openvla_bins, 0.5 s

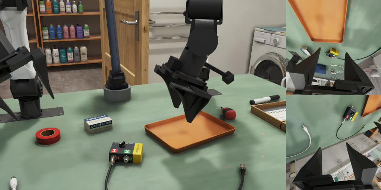R -216 19 555, 53 84 13, 77 -54 33, 75. L 102 39 694, -41 87 27, 29 40 -87, 75. Camera 384, 1 -94 -35

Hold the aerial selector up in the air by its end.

130 122 125 121 132 109 255 96 136 117 113 178 158 255
